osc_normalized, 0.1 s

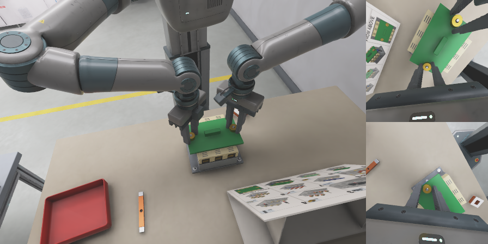R 473 -204 112, 0 0 -100, -57 82 0, 36. L 500 -54 115, 0 0 -100, -87 -49 0, 27. Base. Camera 851 -314 676, -61 15 -78, 34 94 -9

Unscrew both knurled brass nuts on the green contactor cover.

[0.001, -0.002, 0.000, -0.008, -0.008, 0.317, 0.74, 0.000, 0.000, 0.000, 0.001, 0.000, 0.306, 0.74, 0.000, 0.000, 0.000]
